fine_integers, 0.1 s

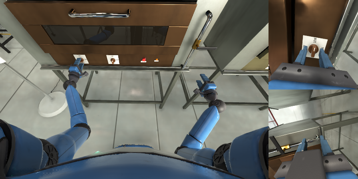R 574 -446 994, 99 0 -15, -15 1 -99, 47. L 719 428 996, 100 0 0, 0 1 -100, 42. Camera 101 1 1560, 55 1 -83, 2 -100 0
57419,-44564,99362,-13080,13291,-11277,4659,71895,42751,99645,-12043,12164,-12025,4157

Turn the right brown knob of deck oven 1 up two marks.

57433,-44564,99348,-13081,13292,-11276,4659,71918,42737,99565,-12062,12178,-12022,4693
